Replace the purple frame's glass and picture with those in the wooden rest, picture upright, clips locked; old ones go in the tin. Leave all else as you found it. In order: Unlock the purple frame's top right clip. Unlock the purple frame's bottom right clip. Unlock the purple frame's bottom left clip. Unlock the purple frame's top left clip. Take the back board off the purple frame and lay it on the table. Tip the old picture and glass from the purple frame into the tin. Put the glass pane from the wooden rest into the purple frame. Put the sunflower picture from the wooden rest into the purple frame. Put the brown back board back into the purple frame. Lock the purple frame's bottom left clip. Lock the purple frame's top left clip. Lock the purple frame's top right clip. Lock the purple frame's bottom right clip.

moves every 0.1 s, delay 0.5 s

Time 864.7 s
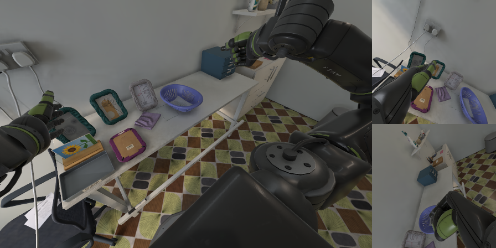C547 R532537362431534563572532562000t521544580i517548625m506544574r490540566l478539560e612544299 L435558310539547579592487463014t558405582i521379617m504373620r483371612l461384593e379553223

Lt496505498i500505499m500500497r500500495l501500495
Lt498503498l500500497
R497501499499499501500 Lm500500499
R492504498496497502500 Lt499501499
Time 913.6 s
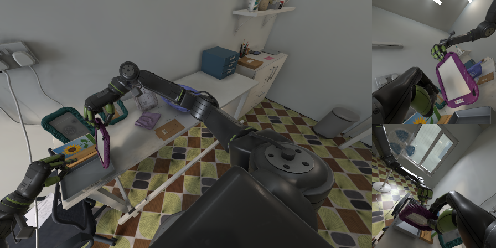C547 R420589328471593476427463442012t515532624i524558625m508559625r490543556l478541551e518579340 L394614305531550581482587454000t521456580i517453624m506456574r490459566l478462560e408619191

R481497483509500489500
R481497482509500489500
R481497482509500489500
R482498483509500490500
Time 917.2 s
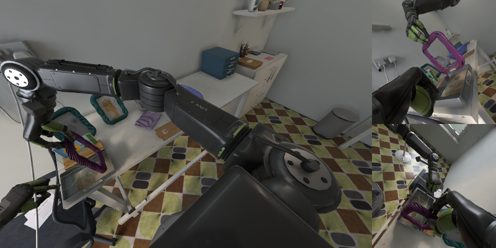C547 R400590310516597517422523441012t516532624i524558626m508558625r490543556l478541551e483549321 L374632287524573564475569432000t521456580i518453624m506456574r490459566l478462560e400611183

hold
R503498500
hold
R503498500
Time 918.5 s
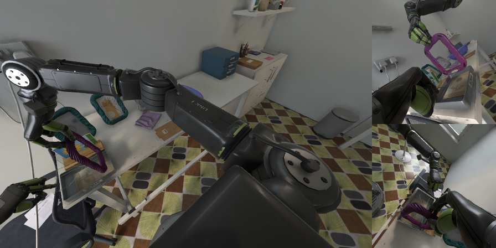C547 R400590310516597517422523441012t516532624i524558626m508558625r490543556l478541551e484549322 L373631287524573564475569432000t521456580i518453624m506456574r490459566l478462560e399610183

R507498502 L507504503498500501500
R507498502 L506503503498500501500
R506498502 L506503503498500501500
R506498502 L506504502498500501500
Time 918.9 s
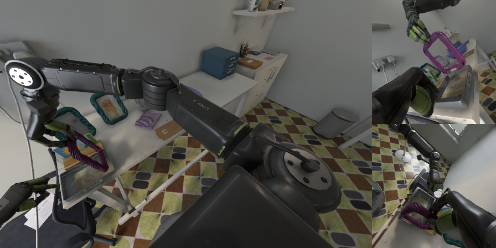C547 R401590311516597517422523441012t516532624i524558626m508558625r490543556l478541551e485549323 L375633288523575562474567430000t521456580i518453624m506456574r490459566l478462560e400610183

R506498502 L506504502497500501500
L505505502496500502500e495495500
L503506501494500502500
L502507501493500502500
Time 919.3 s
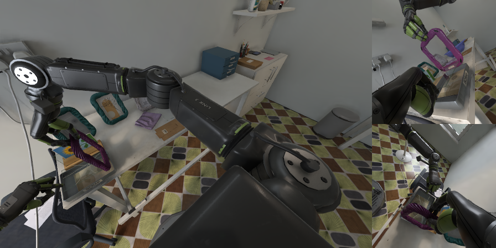C547 R404590312516597517422523441012t516532624i524558626m508558625r490543556l478541551e487549325 L377635289522577560473564428000t521456580i518453624m506456574r490459566l478462560e400610183

L501506501494500503500
L501504499495500502500i499498501
L499502498496500502500
L497500497
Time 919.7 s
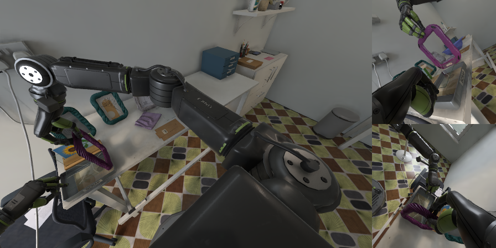C547 R405590312516597517422523441012t516532624i524558626m508558625r490543556l478541551e488549326 L379638290521580556472559425000t521456580i518453624m506456574r490459566l478462560e398609183

L497499496498500501500
L498496497i500501500
L499491498500500500500
L500486498502500499500
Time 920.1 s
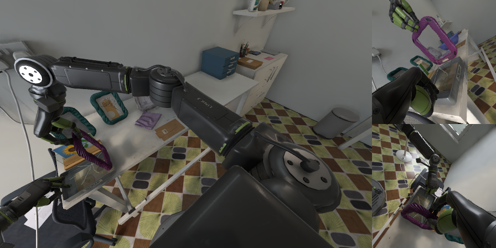C547 R405590312516597517422523441012t516532624i524558626m508558625r490543556l478541551e488549326 L378641290518586548470552420000t521456580i517452624m506456574r490459566l478462560e397607183

L500483498503500499500
L497480498506500498500
L495480498508500497500
L495484498507500498500
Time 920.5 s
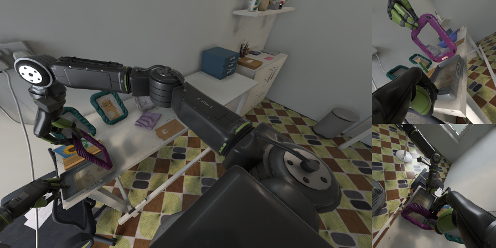C547 R405590312516597517422523441012t516532624i524558626m508558625r490543556l478541551e488549326 L377641289517587546470550419000t521456580i517451625m506456574r490459566l478462560e396606183

L496488499506500498500
L499493499
L501497500
hold
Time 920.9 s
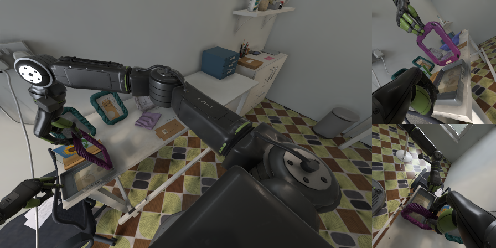C547 R405590312516597517422523441012t516532624i524558626m508558625r490543556l478541551e488549326 L375633288519583552471556422000t521456580i517453624m506456574r490459566l478462560e396606182

hold
hold
hold
hold
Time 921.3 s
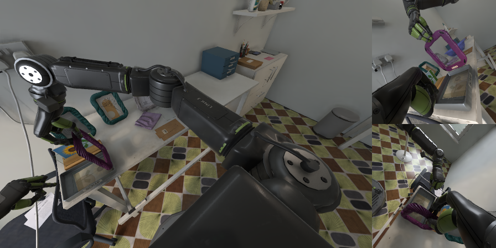C547 R405590312516597517422523441012t516532624i524558626m508558625r490543556l478541551e488549326 L374629288522579558473562426000t521456580i517453624m506456574r490459566l478462560e396606182

L502498500
hold
Rt503529488i497486494m498489495 L502499500
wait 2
R504498503499499500500
R507497508498498501500
R514495514496499504500e517502514
R520494518493501507500e528505522 L502497500
R528493522491506511500 L503491501
R533493524489510515500 L503484501
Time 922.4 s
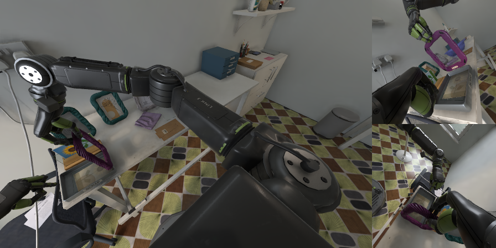C547 R405590312516597517422523441012t515532624i524558625m506558625r490543556l478541551e488549326 L374629288522579558473562426000t521456580i517453624m506456574r490459566l478462560e396606182

R534494523490515516500 L504473502
R530496520493518514500 L505466503
R527499518495521512500 L504463504500499500500e489485497
R524502516497524511500e550505509 L504466505499497500500e489484497
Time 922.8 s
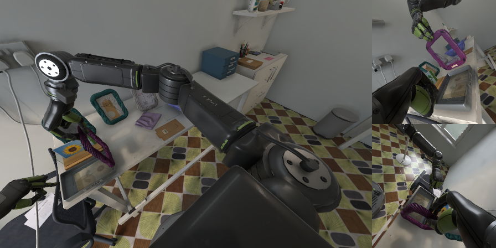C547 R410589318510599511422515439012t515532624i524558625m506559625r490543556l478541551e496551332 L374629288522579558473562426000t521456580i517453624m506456574r490459566l478462560e397606182

R522505514498526510500 L504471510498493500500e490485498
R522505512499527509500 L505475515497489499500
R521507509500526510500 L504482520496484499500
R519508506501525511500 L504487524495480499500
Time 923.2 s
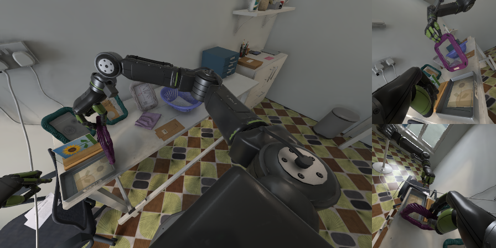C547 R423587327486599497409486460012t515532624i524558625m506559625r490543556l478541551e526560345 L375617289521579558473562426000t521456580i517453624m506456574r490459566l478462560e392601180

R515509502501522510500 L504493525494479499500
R512507499502519509500 L503496524495479500500
R511507498503517509500 L502498524495479500500
R511510495505518511500 L502499527494477499500
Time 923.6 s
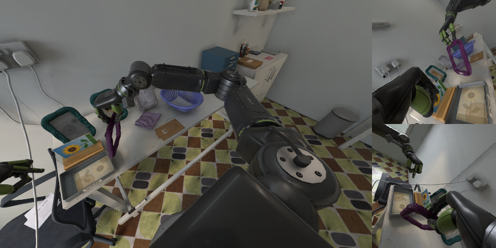C547 R432589334471596503404471497012t515532624i524558625m506559625r490543556l478541551e545561346 L376605294515581557483558421000t521456580i517453624m506456574r490459566l478462560e388593180

R512514492507519513500 L501500532493473499500
R512519489509519515500 L501499534492471499500
R513523488511518517500 L501499533492471499500
R513527488512515518500 L501499525494477500500
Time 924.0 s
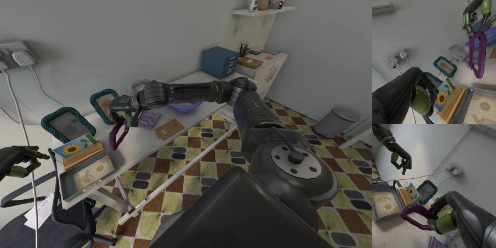C547 R437592334460590516413457525012t515532624i524558625m506559625r490543556l478541551e551570345 L376603305499586552509552415000t521456580i517453624m506456574r490459566l478462560e385592187

R512531487514512517500 L502499516495485500500
R511536486517510518500e503539474 L501500508497491500500
R511540485519507519500e501533475
R510543485520505519500e497532473
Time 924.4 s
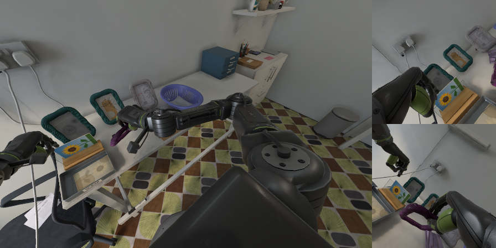C547 R442599332450578536433438541012t515532624i524558625m506559625r490543556l478541551e550588339 L376603318483591539543542420000t521456580i517453624m506456574r490459566l478462560e390600212

R510544485520505519500e490533471
R509539486519505518500e484529473
R508531489516504515500e482523476
R506522492512502511500
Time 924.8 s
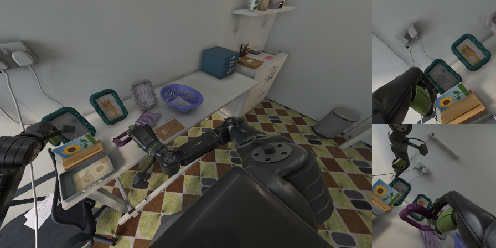C547 R446612327440553560461415535012t515532624i524558625m506559625r490543556l478541551e552606328 L376604324476593530559538429000t521456580i517453624m506456574r490459566l478462560e393600222

R504514495507502507500
R502508497503501504500
hold
R501499499501500500500
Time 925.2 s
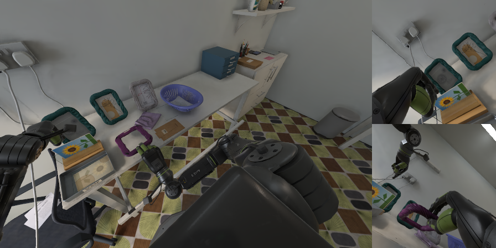C547 R450629322435517574488401512012t515532624i524558625m506559625r490543556l478541551e546618316 L376604324476593529559538429000t521456580i517453624m506456574r490459566l478462560e393600223

hold
hold
hold
R500499500
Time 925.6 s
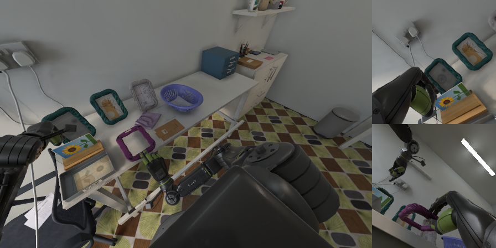C547 R451635321436503576498400503012t515532624i524558625m506559625r490543556l478541551e543621313 L376604324476593529559538429000t521456580i517453624m506456574r490459566l478462560e394600223

R499499500 L500499499
hold
hold
hold
Lt500500502i499496501
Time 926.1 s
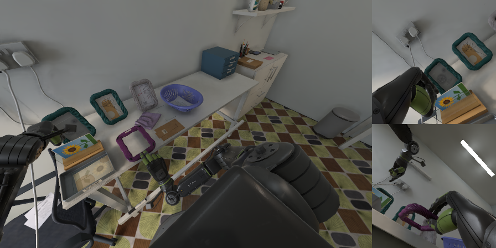C547 R451635321436503576497400502012t515532624i524558625m506559625r490543556l478541551e543621313 L376604324476593529559538429000t521456580i517453624m506456574r490459566l478462560e394600223

Lt499501515i499486503m499499511
Lt497517537i500467505m498490532
Lt494545541i504453502m499462547l501499500
Lt495551527i504454498m501441538
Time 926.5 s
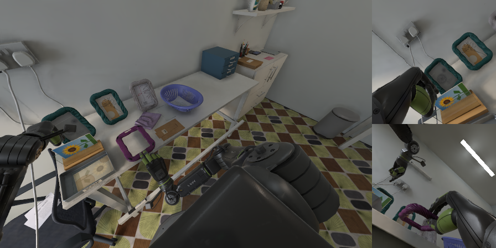C547 R451635321436503576497400502012t515532624i524558625m506559625r490543556l478541551e543621313 L375604324476593529559538429000t521456580i517453624m506456574r490459566l478462560e394600222

Li506472496m502456519
Lt500519498i504486496m502475501
Lt500507498m500489499
Lm500492499
hold
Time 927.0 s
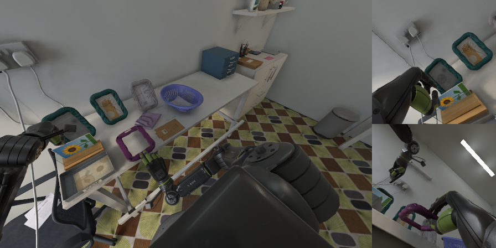C547 R451635321436503576497400502012t515532624i524558625m506559625r490543556l478541551e543621313 L375604324476593529559538429042t517483623i519415629m504435617r490459566l478461560e394600222

hold
hold
hold
hold
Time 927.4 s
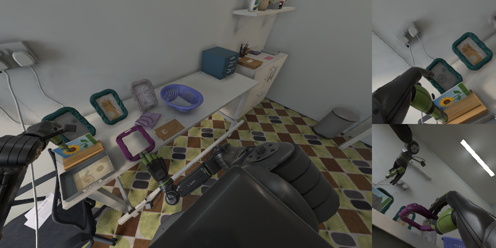C547 R451635321436503576497400502012t515532624i524558625m506559625r490543556l478541551e543621313 L375604324476593529559538429096t515511623i523395624m506396625r490459566l478461560e394600222

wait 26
Lt500498501i500501501m500502500
R501502499 Lt500483501i500517501m500513500
R501505499500501501500 Li500516501
R501508498499501501500 Lt500487500i500512500m500512500
R501511498499501500500 Lt500489500i500511500m500512500
R502512498499501500500 Lt500486500i500513500m500512500
R502510498499501501500 Lt500486500i500512500m500512500
R501507499 Lt500489500i500512500m500512500
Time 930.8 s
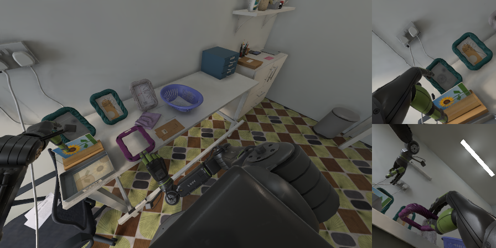C547 R451636321436503577497400502012t515532624i524558625m506559625r490543556l478541551e543622312 L375604324476593529559538429084t515503625i523405626m506401625r490459566l478461560e393600222

R500505499501500501500 Lt500491500i500510500m500512500
R500504500 Lt500497500i500505500m500510500
R501504500501500501500 Lt500498500i500504500m500505500
R501502499 Lt500501500i500501500m500500499
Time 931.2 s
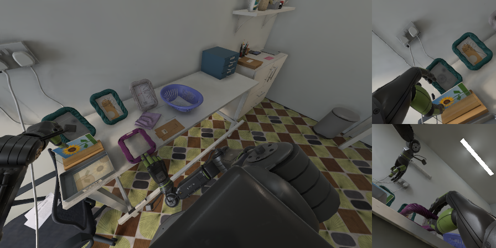C547 R451640320437504577498400504012t515532624i524558625m506559625r490543556l478541551e542623310 L375604324476593529559538429057t515489624i523418626m506415625r490459566l478461560e394600223

Lt500492498i500505499m500503499r500500499l501500499
Lt500497500i500501500m500502500l501500500
R501499500 Lt500493499i500504500m500503500l501500499
Rt504522492i498489496m499491496 Lt500502501i500499501m500499501l500500501
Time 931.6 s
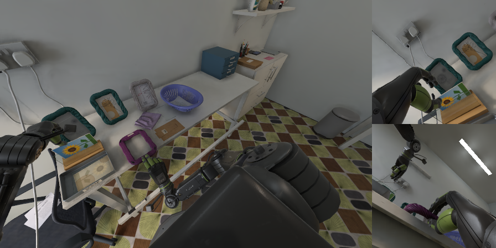C547 R451643320437503578499400503012t515532624i524558625m506559625r490543556l478541551e540625307 L375604324476593529559538429031t515477624i523430625m506430625r490459566l478461560e394600223

Rt501508498i499496499m500497499 Li500498500m500499500
Rt500499500i500501500m500501500 Lr500500501
Rt500497500i500503500m500503500 Li500499500
Rt500495500i500505500m500505500
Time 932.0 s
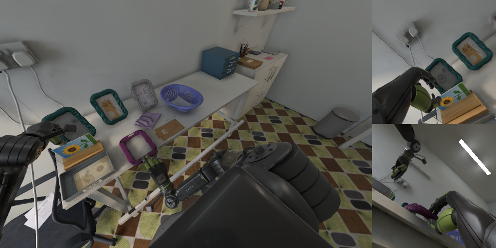C547 R451644320437503578500400503012t515532624i524558625m506559625r490543556l478541551e540625307 L375604324476593529559538429025t515473624i523434625m506432625r490459566l479461559e394600223

Rt500485499i500517499m500517499r500498504l500500503
Rt501480499i500519499m500519499l500499503
Rt501487500i500514500m500514500r500498507l501498506
Rt500495500m500506500r500500504l501499503
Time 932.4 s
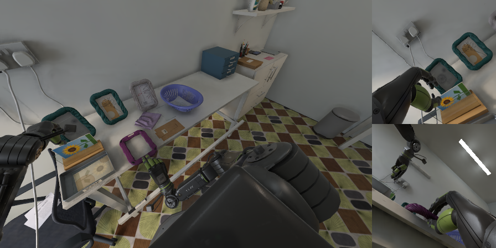C547 R451644320437503578500400503015t514530625i524560626m506560626r490543556l478541551e540625307 L375604324476593529559538429027t515474624i523432625m506432625r490459566l479461560e393600223

Rt500501500r500500504
Rl500500502
Rr500500502
Rr500500502
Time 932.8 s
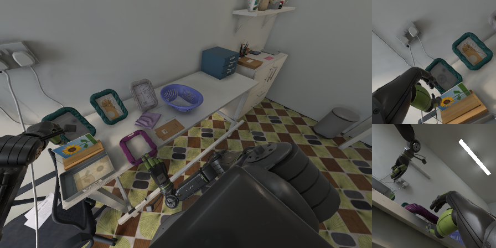C547 R451644320437502578500400503048t515514624i524577625m506578625r490541559l478541554e540625307 L375604324476593529559538429027t515474624i523432626m506432625r490459566l479461560e394600223

Rl501500502
R501499498r500499501
R506499494
R510499488
R513498487500500499500e514504493
